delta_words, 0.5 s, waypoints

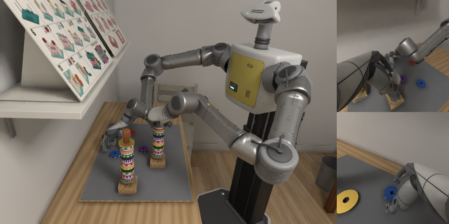R -230 666 926, 7 94 -34, -99 4 -10, 40, tips 13 12 130, 17 90 131, 7 47 80, -11 43 71. L -18 489 881, 8 86 51, 99 0 -16, 24, tips 15 -21 122, 17 -76 124, 7 -48 69, -11 -46 62. Base. Camera 1569, 2 44 90, 100 -5 0

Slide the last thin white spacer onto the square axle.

R left 1 down 28 close 10t502507493i500491493m500500500r500500499 L left 1 up 7 near 7 open 2t500502500i500499500m500500499r500500500 B500500500
